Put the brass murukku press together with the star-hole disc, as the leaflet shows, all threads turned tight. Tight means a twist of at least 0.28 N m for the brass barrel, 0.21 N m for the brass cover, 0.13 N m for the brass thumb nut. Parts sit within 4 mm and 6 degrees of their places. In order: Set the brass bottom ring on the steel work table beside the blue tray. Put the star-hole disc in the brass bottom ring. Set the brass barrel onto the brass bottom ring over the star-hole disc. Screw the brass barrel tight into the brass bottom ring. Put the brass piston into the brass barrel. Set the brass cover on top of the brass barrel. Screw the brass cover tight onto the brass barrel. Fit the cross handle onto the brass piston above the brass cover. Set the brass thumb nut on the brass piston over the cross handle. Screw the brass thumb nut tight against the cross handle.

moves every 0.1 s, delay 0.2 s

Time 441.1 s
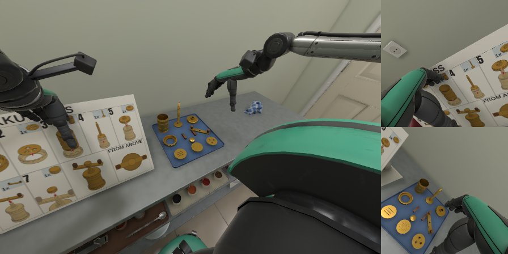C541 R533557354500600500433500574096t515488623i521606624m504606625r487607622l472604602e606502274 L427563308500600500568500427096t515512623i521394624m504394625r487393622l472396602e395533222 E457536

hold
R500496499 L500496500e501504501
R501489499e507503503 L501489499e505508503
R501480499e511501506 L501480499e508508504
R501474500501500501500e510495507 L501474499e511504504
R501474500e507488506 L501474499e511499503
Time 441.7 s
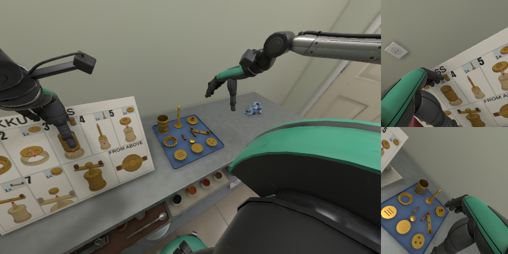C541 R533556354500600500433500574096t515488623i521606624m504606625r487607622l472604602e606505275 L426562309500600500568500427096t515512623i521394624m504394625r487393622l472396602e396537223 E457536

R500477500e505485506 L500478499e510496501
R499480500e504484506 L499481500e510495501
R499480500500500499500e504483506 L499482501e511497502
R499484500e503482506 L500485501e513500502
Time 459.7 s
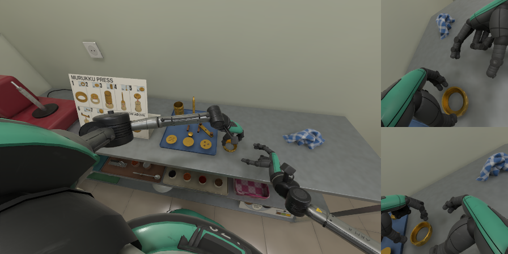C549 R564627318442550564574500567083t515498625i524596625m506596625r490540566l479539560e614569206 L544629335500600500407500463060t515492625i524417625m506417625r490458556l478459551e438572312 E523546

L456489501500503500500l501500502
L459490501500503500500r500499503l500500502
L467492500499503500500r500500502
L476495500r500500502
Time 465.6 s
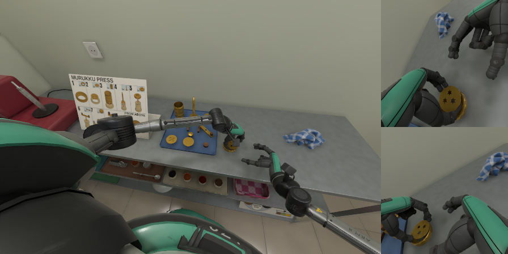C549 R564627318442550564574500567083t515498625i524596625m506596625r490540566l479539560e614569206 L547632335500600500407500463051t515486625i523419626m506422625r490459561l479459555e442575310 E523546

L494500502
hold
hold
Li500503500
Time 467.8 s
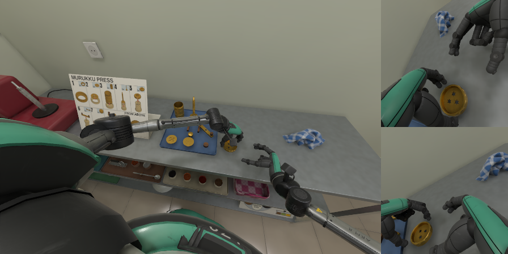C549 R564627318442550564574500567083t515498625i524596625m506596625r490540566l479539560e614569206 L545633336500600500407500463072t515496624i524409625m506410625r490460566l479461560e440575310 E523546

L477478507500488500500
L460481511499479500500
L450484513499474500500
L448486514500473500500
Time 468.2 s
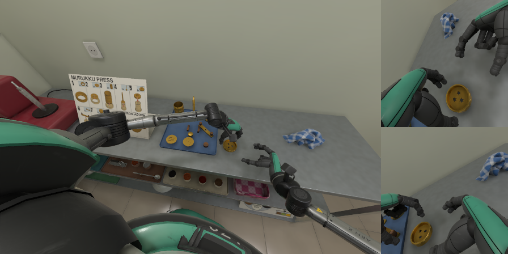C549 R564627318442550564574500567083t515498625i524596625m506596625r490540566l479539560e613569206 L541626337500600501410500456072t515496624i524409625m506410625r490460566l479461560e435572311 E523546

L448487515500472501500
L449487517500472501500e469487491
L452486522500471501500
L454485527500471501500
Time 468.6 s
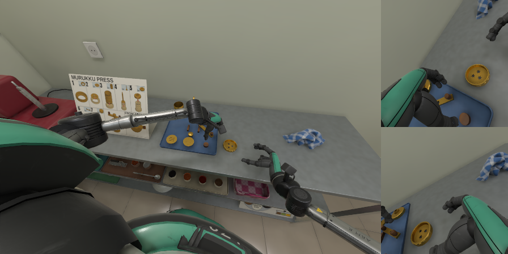C549 R564627318442550564574500567083t515498625i524596625m506596625r490540566l479539560e614569206 L520620343501600500433500426072t515496624i524409625m506410625r490460566l479461560e419570307 E523546

L458486532499471500500
L462486537500471500500
L467486541500471501500
L471485545500472501500
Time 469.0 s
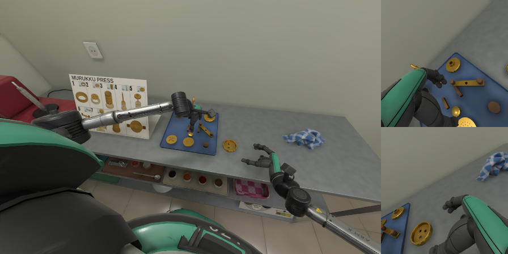C549 R564628318442550564574500567083t515498625i524596625m506596625r490540566l479539560e614570207 L501614354501600500469500405072t515496624i524409625m506410625r490460566l479461560e410565305 E523546

L475486547499472500500
L478486548500473500500e521496515
L479487547500473501500
L480489544500475501500
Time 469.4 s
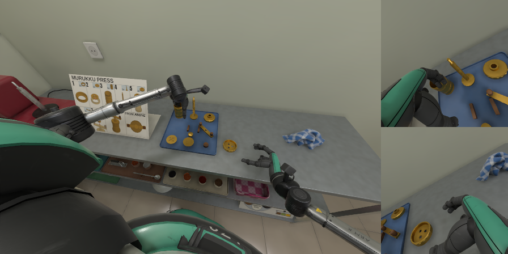C549 R564628318442550564574500567083t515498625i524596625m506596625r490540566l479539560e614570206 L488608372501600500510500400072t515496624i524409625m506410625r490460566l479461560e414564308 E523546

L486501531500482500500
L492512517501491500500
L497512506501497501500
hold
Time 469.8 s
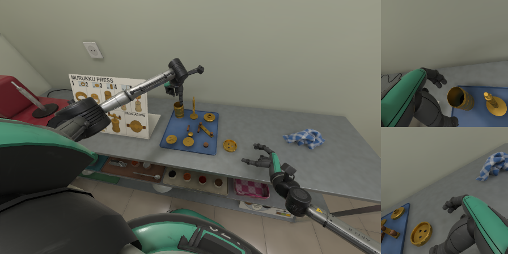C549 R564628318442550564574500567083t515498625i524596625m506596625r490540566l479539560e614569206 L480604390501600499543499410072t515496624i524409625m506410625r490460566l479461560e424563313 E523546

hold
hold
hold
L500510502
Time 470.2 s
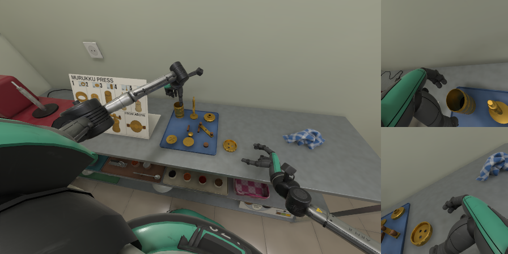C549 R564627318442550564574500567083t515498625i524596625m506596625r490540566l479539560e614569206 L479608392500600500545500411072t515496624i524409625m506410625r490460566l479461560e425563313 E523546

L499520505
L499526504
L499524502
L500519500
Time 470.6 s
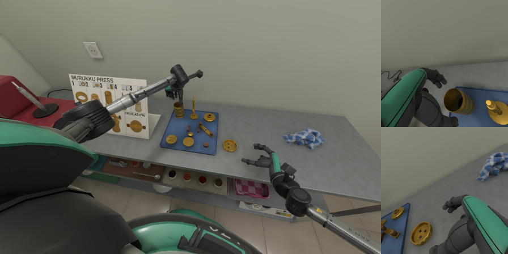C549 R564628318442550564574500567083t515498625i524596625m506596625r490540566l479539560e614569206 L479612393500600500545500411072t515496624i524409625m506410625r490460566l479461560e426565313 E523546

L500512500
L499506500
hold
hold
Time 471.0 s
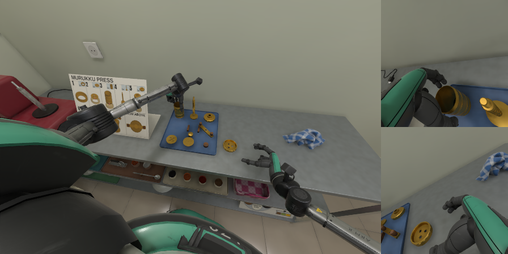C549 R564628318442550564574500567083t515498625i524596625m506596625r490540566l479539560e614569206 L479620393500600500545500411072t515496624i524409625m506410625r490460566l479461560e427567312 E523546

Lt500496500i500505500m500503500
Lt500490500i500510500m500508500
Lt500487500i500513500m500512500
Lt500488500i500513500m500512500
Lt500502500i500512500m500512500
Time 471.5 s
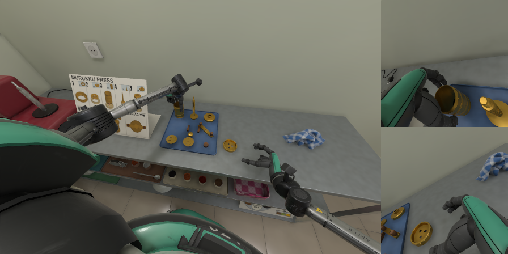C549 R564628318442550564574500567083t515498625i524596625m506596625r490540566l479539560e614569206 L479620393500600500545500411064t515493624i524414625m506413625r490460566l479461560e427567312 E523546

Lt501496500i500502500m500501500
Lt502483498i499504499m500502498r500500498l500499498
L501500499t502471496i499506499m500504498r500500497l500500497
L501498499t502471495i499511499m500509498
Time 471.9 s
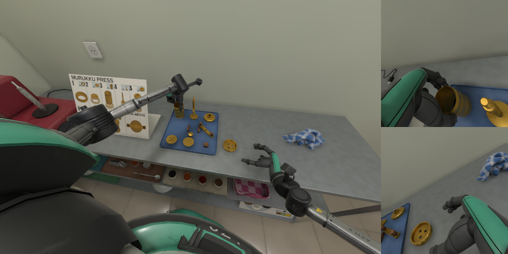C549 R564628318442550564574500567083t515498625i524596625m506596625r490540566l479539560e614569206 L479620393500600500545500411052t515491624i524424626m506424626r490460566l479461560e427567312 E523546

L502489498i498515498m500513497r500500497l501500497
L504479494i498517498r500500497
L515478480500498500500i498517497l501499498e498495502
L526485465500497500500r500500497l500500498
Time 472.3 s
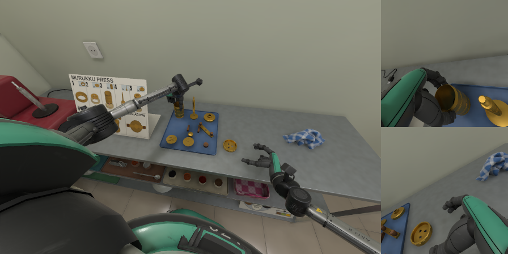C549 R564628318442550564574500567083t515498625i524596625m506596625r490540566l479539560e614569206 L479619393500600500545500411050t515485624i524420626m507421625r490460562l479461556e427567312 E523546

L533491456500497500500
L534493455499497500500t503473494r500499497l500500498
L535494455499497500500
L537494456499497500500
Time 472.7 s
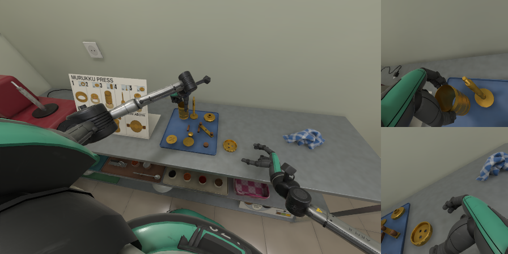C549 R564627318442550564574500567083t515498625i524596625m506596625r490540566l479539560e614569206 L488612381500600501548501412049t515486625i524421625m507422625r491460559l479461554e428567312 E523546

L539494458500497500500r499499499l500499499e528508502
L541494460499497501500e533506502
L544494464499497500500e538502503
L547493466499497500500r500499499l500499499e538483512
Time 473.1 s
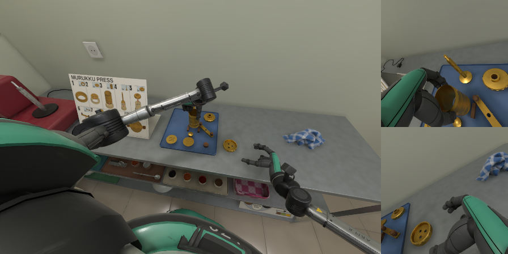C549 R564627318442550564574500567083t515498625i524596625m506596625r490540566l479539560e614569206 L503610362500600500552500415049t515486624i524421625m507422625r490459557l479460552e436572312 E523546

L548494469500497500500e540467518
L547492472500496500500e543463515
L548493473500497500500e548470507
L547495473499497500500e549476499
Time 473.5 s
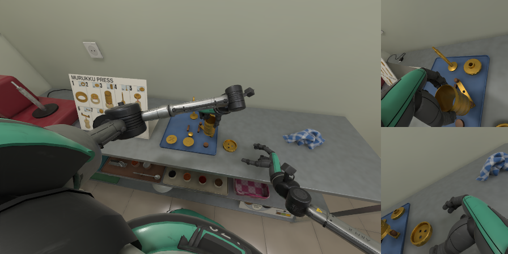C549 R564628318442550564574500567083t515498625i524596625m506596625r490540566l479539560e614569206 L522608348500600500556500417049t515486624i524421625m507422625r490458556l478459551e452566316 E523546

L540503477499497500500e542483494
L531511483e533487493
L517520491e519493495
L506521497500500499500e508500497
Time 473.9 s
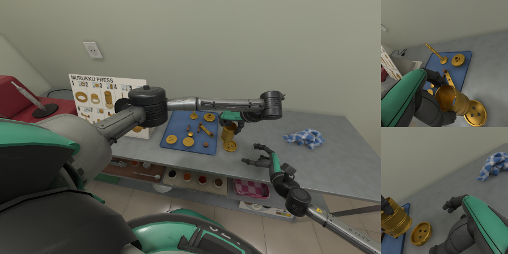C549 R564628318442550564574500567083t515498625i524596625m506596625r490540566l479539560e613569206 L541607337499600500560500420049t515486624i524421625m507422625r490458556l478459551e471556317 E523546

L501513500
L500505500
hold
hold
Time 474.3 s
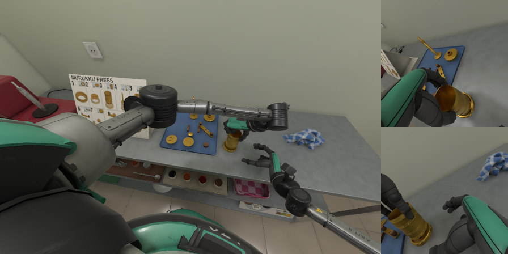C549 R564627318442550564574500567083t515498625i524596625m506596625r490540566l479539560e614569206 L546615335500600500560500420049t515486624i524421625m507422625r490458556l478459551e477555315 E523546

L497503500
L496507501
L497508501
L499507500
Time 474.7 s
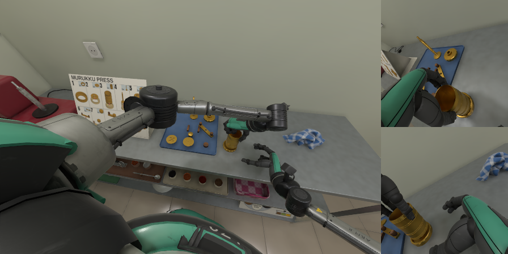C549 R564627318442550564574500567083t515498625i524596625m506596625r490540566l479539560e614569206 L546616335500600500560500420049t515486624i524421625m507422625r490458556l478459551e477555315 E523546

L500505499
hold
L500501500
hold
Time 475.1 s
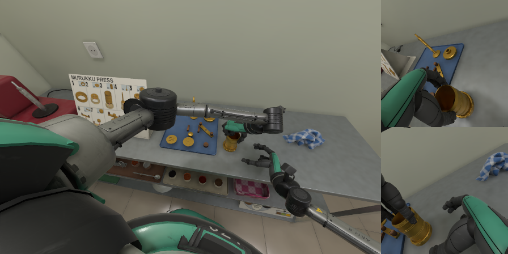C549 R564627318442550564574500567083t515498625i524596625m506596625r490540566l479539560e614569206 L545619335500600500560500420049t515486624i524421625m507422625r490458556l478459551e476556315 E523546

Lt502471494r500499500
hold
L500502500500502500500t502470493m499513497
L500503500500514500500i498516497
L500505500500528500500t503470493
L500505501500543500500i499517497e467488515
L500504501500553500500e459484516
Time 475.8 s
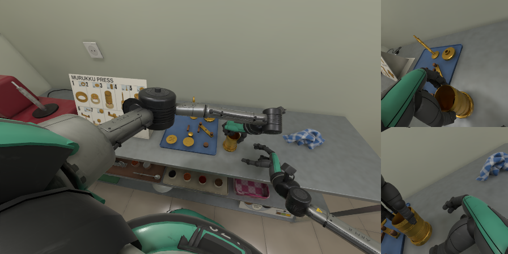C549 R564627318442550564574500567083t515498625i524596625m506596625r490540566l479539560e614570207 L545619335500600500554500416049t515486624i524421625m506422625r490457556l478459551e475556315 E523546

L500504501500558500500e453483514
L500504501500559500500e453484510
L499504500500559500500e456484507
L499504499500558500500e463484504
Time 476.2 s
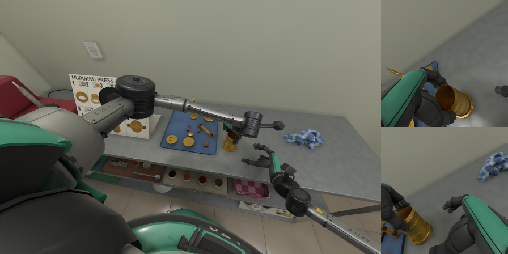C549 R564628318442550564574500567083t515498625i524596625m506596625r490540566l479539560e614570207 L545619336500600500487500401049t515486624i524421625m506422625r490457556l478459551e459550322 E523546

L499503499500552500500e475484502
L499503499500545500500e489479502
R500500500 L499503499500540500500
L499503500500535500500
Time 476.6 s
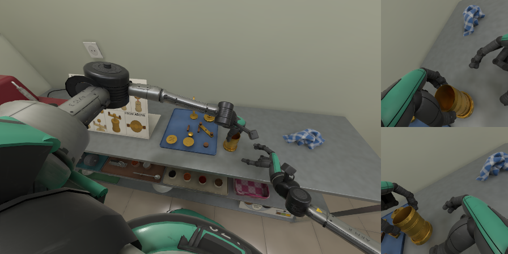C549 R564628318442550564574500567083t515498625i524596625m506596625r490540566l479539560e614570206 L545619335499600500420500440049t515486624i524421625m506422625r490457556l478459551e445543324 E523546

L499503501500532499500
L499503501500530499500
L500503500500531500500e500529497
L499503500499536500500t500470493e504544494
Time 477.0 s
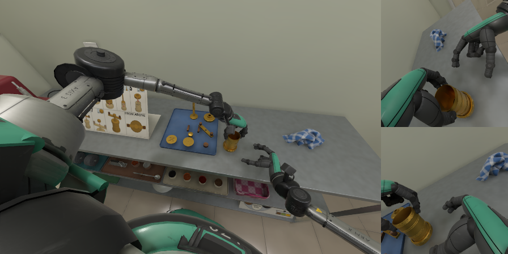C549 R564628318442550564574500567083t515498625i524596625m506596625r490540566l479539560e614570207 L545620335500600501401500488049t516486624i524421625m506422625r490457556l478459551e444537324 E523546

L498503499499541500500e514544492
L498503499499546500500
L499503499500553500500
L500503499500554500500
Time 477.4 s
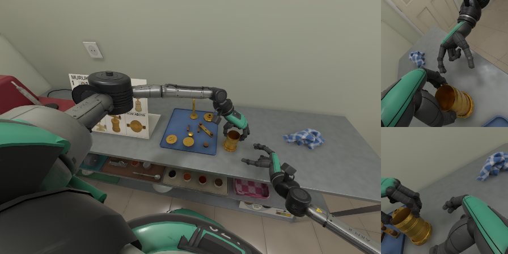C549 R564627318442550564574500567083t515498625i524596625m506596625r490540566l479539560e614569206 L545619335500600501407499537049t515486624i524421625m506422625r490457556l478459551e447550322 E523546

L500503498499549500500
L500503498499537500500
L500503498500519500500
L500503498500506500500
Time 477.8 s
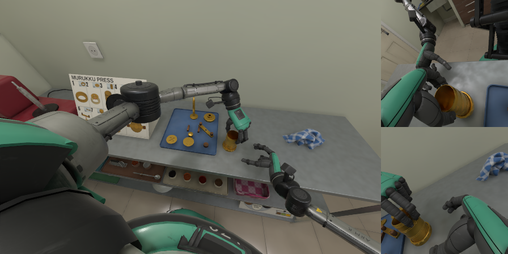C549 R564628318442550564574500567083t515498625i524596625m506596625r490540566l479539560e614570206 L545619336500600500455500589049t514486624i524421625m506422625r490457556l478459551e468554319 E523546

hold
hold
L500501499t502483498i499509499m500507499
L500500499t500498500i500501500m500501500
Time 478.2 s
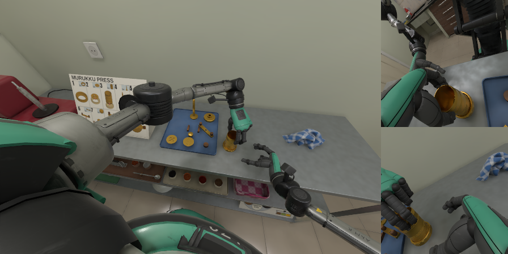C549 R564628318442550564574500567083t515498625i524596625m506596625r490540566l479539560e614570207 L545619335500600500470500595049t514486624i524421625m506422625r490457556l478459551e474553317 E523546

L500498499t500501500i500499500m500499500
L499497500500498500500t500501500i500498500m500498500
L499497500500487500500t500501500i500498500m500498500e481498507
L500498500500472500500t500502500i500497500m500498500
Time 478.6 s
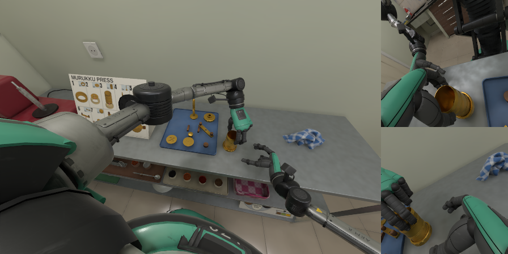C549 R564628318442550564574500567083t515498625i524596625m506596625r490540566l479539560e614570206 L545619335500600500470500595053t513488624i524420625m506421626r490457556l478459551e474553317 E523546

L499499501500457500500t501507500i500493500m500493500r500501502l500501502
L499500501500448500500m500493500r500501504l500502505e442500509
L499499501499447499500t501504500l500501504
L499499499499450499500r500502507
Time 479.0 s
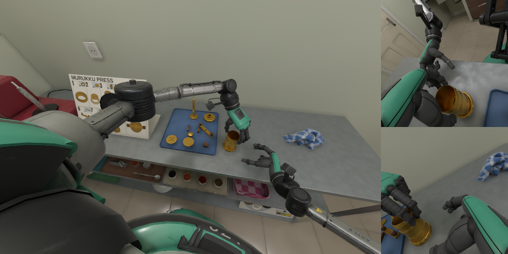C549 R564628318442550564574500567083t515498625i524596625m506596625r490540566l479539560e614569206 L545619335499600501431499572063t514493624i524414625m506416626r490458557l478459552e461554320 E523546

L500499499500455499500l501500502
L501499499500459499500t501499500
L500500500499462499500r500500502l500500502
L499501499499462500500l500500502
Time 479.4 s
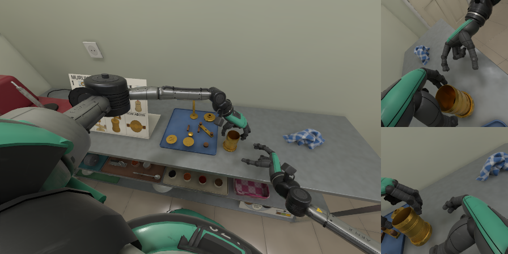C549 R564627318442550564574500567083t515498625i524596625m506596625r490540566l479539560e614569206 L545618335499600501401499511068t514495624i524412625m506412625r490460564l479460556e443550322 E523546

L499501499500460501500
L500500500500458500500
L501500501500453500500l500500501
L501500501500447500500
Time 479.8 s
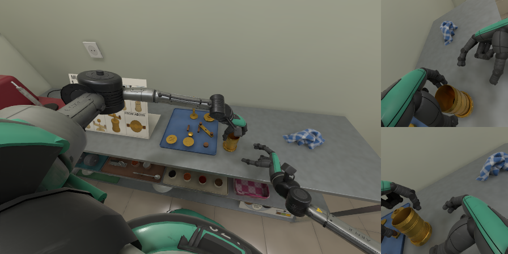C549 R564627318442550564574500567083t515498625i524596625m506596625r490540566l479539560e614569206 L545619335499600500410499457067t515494624i524412625m506412625r490460566l478460558e440548322 E523546

L500500500500443501500
L500500500500441501500l501501501
L500500499500441501500m501500500e550516489
L500501499500441501500
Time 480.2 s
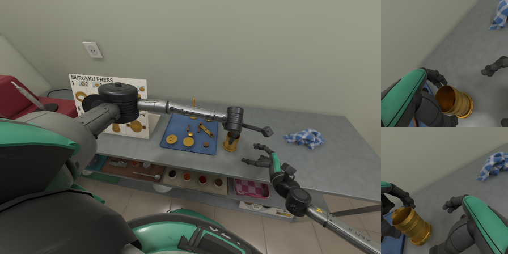C549 R564627318442550564574500567083t515498625i524596625m506596625r490540566l479539560e614569206 L545618335501600499464500407067t515494624i524412625m506412625r490460566l478460559e448556321 E523546

L499501498500446502500
L499501497499453502500
L499500498499467502500
Le514500495
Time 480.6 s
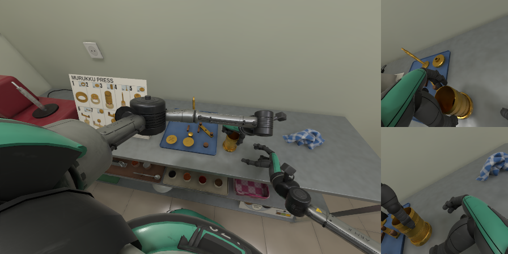C549 R564628318442550564574500567083t515498625i524596625m506596625r490540566l479539560e614570206 L545618335501600500542500409067t515494624i524412625m507412625r490460566l479461560e468563315 E523546

L499501499500496501500
hold
hold
Lt500499500i499501500m500501500
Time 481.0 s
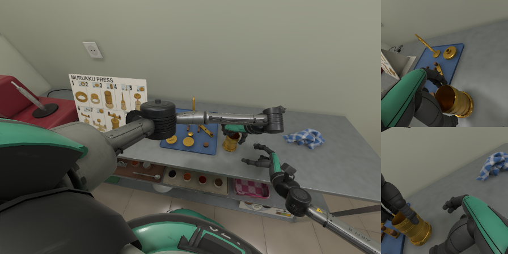C549 R564627318442550564574500567083t515498625i524596625m506596625r490540566l479539560e614569206 L545618335500600500560500420067t515494624i524412625m507412625r490460566l479461560e475564312 E523546

Lt500494500i499507500m500506500
Lt500488500i500512500m500512500
Lt500488500i500512500m500512500
Lt500489500i500504500m500512500
L500499500t500494500m500502499l500500499
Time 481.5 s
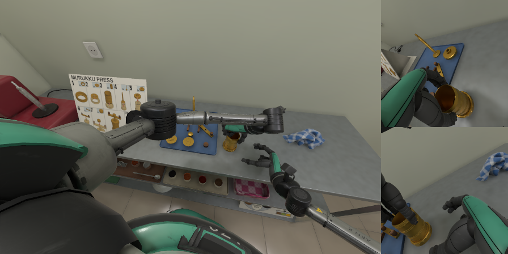C549 R564627318442550564574500567083t515498625i524596625m506596625r490540566l479539560e614569206 L545618335500600500560500420053t515487624i524419625m507420626r490460566l479461560e476564311 E523546

Lt501483497i499507499m499506497r500500497l500500498
Lt502472494i499513498m499511496l500500497
Lt502471494i499514498m499513496r500500497
L500500500t503470493i499517497m500516496r500500497l501499497
L499502500
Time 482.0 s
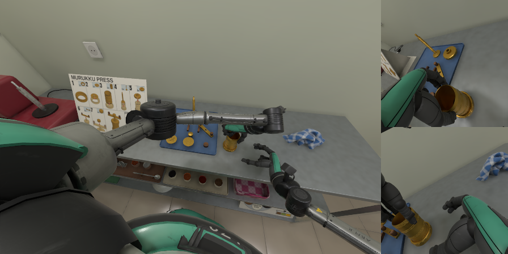C549 R564627318442550564574500567083t515498625i524596625m506596625r490540566l479539560e614569206 L545618335500600500560500420050t515486624i524420625m506421625r490460564l479461558e476564312 E523546

L500504500500509500500m500515496r500500497l501499498
L500505501500522500500r500500497l500500498
L500506501500538500500e469493514
L500506501500550500500r499499497l500500498e457488517
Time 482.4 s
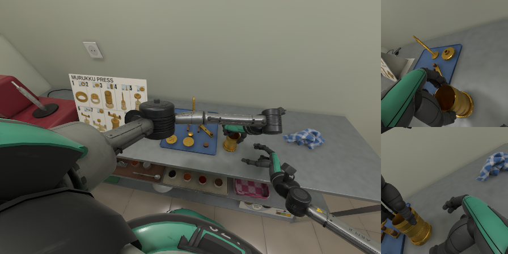C549 R564627318442550564574500567083t515498625i524596625m506596625r490540566l479539560e614569207 L545619335500600500553500415049t515486624i524421625m506422625r491460560l479460555e475564312 E523546

L500505501500557500500e451486516
L500505501499559500500e450486513
L500505500499559500500r500499499l500499499e453485509
L500505500500559500500e459483506
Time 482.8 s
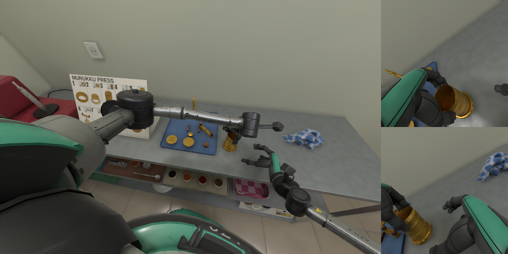C549 R564628318442550564574500567083t515498625i524596625m506596625r490540566l479539560e614570207 L545619336500600500485500401049t515486624i524421625m506422625r490459557l479460552e459560319 E523546

L500504499500555499500e469483504
L500504499500550499500i498515498r500498499l500499499e481479504
L499504499500545500500e492479504
L499504499500541500500e499484503
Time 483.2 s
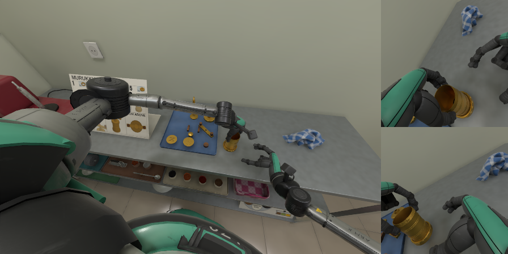C549 R564628318442550564574500567083t515498625i524596625m506596625r490540566l479539560e614570207 L545619335500600500418500442049t515486624i524421625m506422625r490459557l478459551e443552322 E523546

L499504500500537499500
L499503500500536499500
L499503500499538500500
L499503499499541500500e517529494
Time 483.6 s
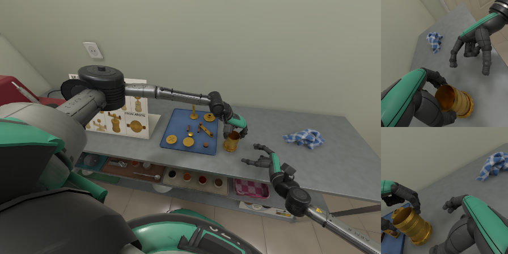C549 R564628318442550564574500567083t515498625i524596625m506596625r490540566l479539560e614570207 L545620335500600501400500496049t516486624i524421625m506422625r490457556l478458551e442545323 E523546

L499504499499544499500
L499504499500549499500
L500504499500554500500
L500504499500552500500
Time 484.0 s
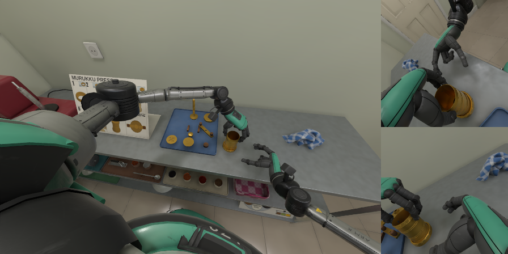C549 R564628318442550564574500567083t515498625i524596625m506596625r490540566l479539560e614570207 L545620336500600500415500552049t516485624i524420625m506422625r490457556l478458551e449554321 E523546

L500503499499544500500
L499503499500528500500t500470493i498517497
L499503499500512500500
hold
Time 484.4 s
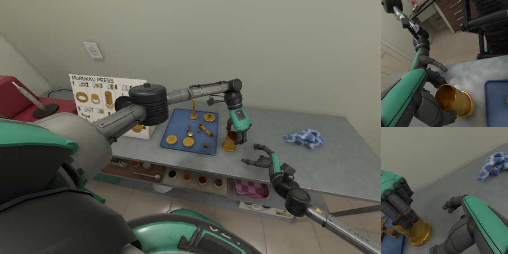C549 R564628318442550564574500567083t515498625i524596625m506596625r490540566l479539560e613570207 L545620336500600500466500594049t516486624i524420625m506422625r490457556l478458551e470555318 E523546

hold
L500501500t501476495i499513498m500511497
L500500500t500491499i500505499m500505499
L500498500t500501500i500499500m500499500
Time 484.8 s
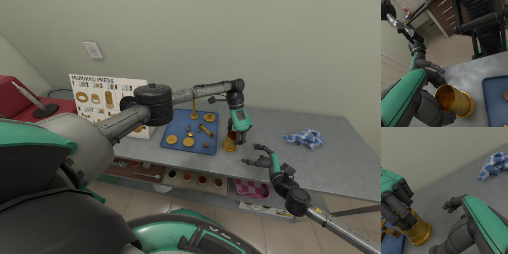C549 R564628318442550564574500567083t515498625i524596625m506596625r490540566l479539560e614570207 L545620335500600500471500596049t515485624i523421625m506422625r490457556l478458551e474554316 E523546

L500496500500498500500t500501500
L500496500500486500500t500501500i500498500m500499500e480499508
L499498500500472500500t500502500i500498500m500498500e463501512
L498500501499457500500t500505500i500495500m500495500r500500501l500500501
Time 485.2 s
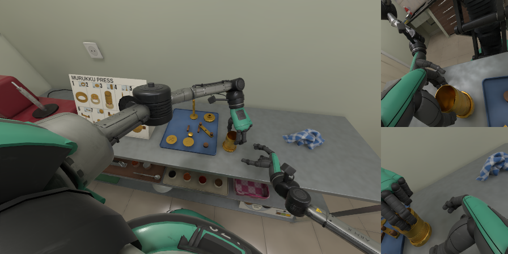C549 R564628318442550564574500567083t515498625i524596625m506596625r490540566l479539560e613570206 L545619335500600501468499595053t515488624i524419625m506420625r490457556l478458551e473554316 E523546

L499499501499448500500t501508500i500493500m500491500r500502504l500502504
L499499500499447499500t500506500i500496500m500494500r500501503l500501503e447496505
L500499499500450499500t500502500r500502506l501502505
L500499500500454499500l500500503
